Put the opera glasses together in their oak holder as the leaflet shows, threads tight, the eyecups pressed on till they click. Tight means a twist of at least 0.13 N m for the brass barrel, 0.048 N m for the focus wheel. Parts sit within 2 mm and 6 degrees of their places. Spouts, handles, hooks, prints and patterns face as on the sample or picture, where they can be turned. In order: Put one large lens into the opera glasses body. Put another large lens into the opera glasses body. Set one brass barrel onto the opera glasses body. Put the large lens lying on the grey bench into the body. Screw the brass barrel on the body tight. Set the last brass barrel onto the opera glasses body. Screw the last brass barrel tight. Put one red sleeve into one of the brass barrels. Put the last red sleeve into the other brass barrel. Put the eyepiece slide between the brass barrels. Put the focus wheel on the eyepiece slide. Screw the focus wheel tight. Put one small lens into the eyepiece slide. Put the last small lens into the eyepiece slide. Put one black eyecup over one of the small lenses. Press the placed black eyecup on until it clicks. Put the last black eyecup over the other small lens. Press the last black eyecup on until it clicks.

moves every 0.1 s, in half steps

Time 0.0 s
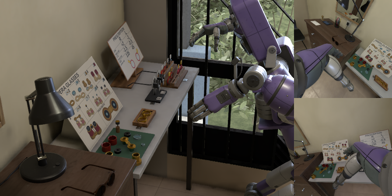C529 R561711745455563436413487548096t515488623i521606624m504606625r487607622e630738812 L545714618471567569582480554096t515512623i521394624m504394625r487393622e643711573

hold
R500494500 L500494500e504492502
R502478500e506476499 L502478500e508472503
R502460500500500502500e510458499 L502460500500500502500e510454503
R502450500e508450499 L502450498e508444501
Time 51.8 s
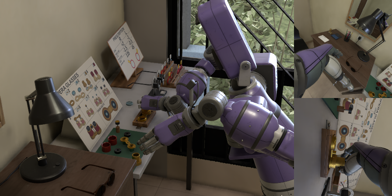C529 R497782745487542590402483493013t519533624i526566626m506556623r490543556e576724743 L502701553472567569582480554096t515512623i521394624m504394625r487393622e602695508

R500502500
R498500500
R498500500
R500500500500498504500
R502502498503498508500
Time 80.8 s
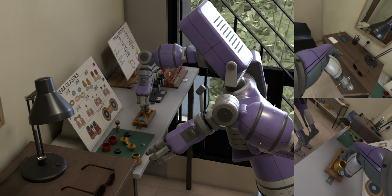C529 R496784742501600501468501405023t514527624i524565625m506566625r490540563e568722745 L507701541462567564574480564096t515512623i521394624m504394625r487393622e612694511

R502502499501612502500
R503504501499612503500i498490497r500500497
R501504502498610501500
R501506502503606503500m499491497r500501497
R503506503512594503500
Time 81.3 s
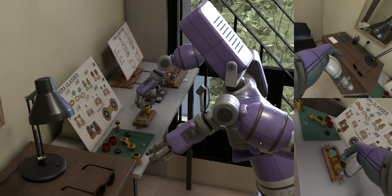C529 R497784742501600501404501473023t514527624i524565625m506566625r490540559e590717747 L508701541462567564574480564096t515512623i521394624m504394625r487393622e612694511

R505506502513594500500
R503506501502608499500t504519495i498489497r500501498
R498504501491628504500
R498504501492630506500
R498506501499620503500r500501499
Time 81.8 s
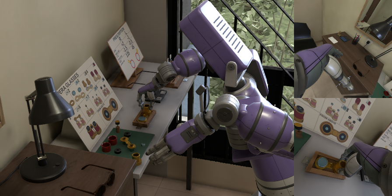C529 R497784742500600499423501564023t514527624i524565625m506566625r490542556e587718747 L508701542462567564574480565096t515512623i521394624m504394625r487393622e612694511

R498506501502614499500
R498504501502614499500
R498504501501614497500
R498504501503592497500
R500502500503564497500
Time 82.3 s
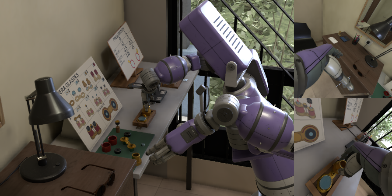C529 R496784742499600499506501600023t514527624i524565625m506565625r490543556e565726744 L507701541462567564574480565096t515512623i521394624m504394625r487393622e612694511

R502502499501544497500t505520494
R500504500499536498500
R500504500501536497500
R500502500501536497500
R500502500499544498500
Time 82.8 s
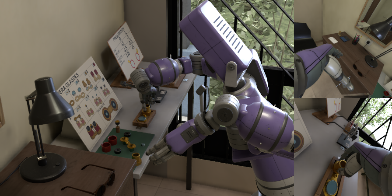C529 R496784742500600500540500591023t515527624i524565625m506565625r490543556e557729740 L507701541462567564574480565096t515512623i521394624m504394625r487393622e612694511

R500504500500566500500
R500502500500572500500
R500500500502546499500
hold
R500502500499502498500
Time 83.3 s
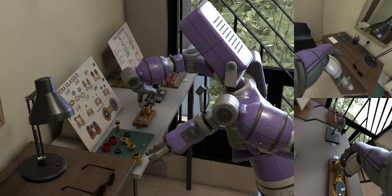C529 R496784742500600501574500567023t515527624i524565625m506565625r490543556e550725738 L507701541462567564574480565096t515512623i521394624m504394625r487393622e612694511

hold
hold
R500500500t502512497i499493498m500495498
R501500502500498500500t500502500i500499500m500499500e501490502
R501498502500496500500t500499500i500501500m500501500e503490503
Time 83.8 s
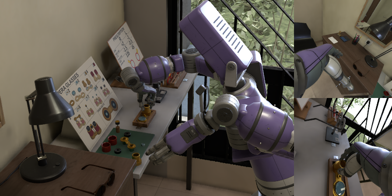C529 R496784742500600500574500568025t515526624i524565625m506566625r490543556e549725737 L507701541462567564574480565096t515512623i521394624m504394625r487393622e612694511

R500496500500492500500t500499500i500502500m500502500e506492504
R500498500500468500500t500499500i500502500m500502500e518494509
R500498500500438500500t500498500i500503500m500503500
R500498500500408500500t500497500i500503500m500503500
R500500500500394500500
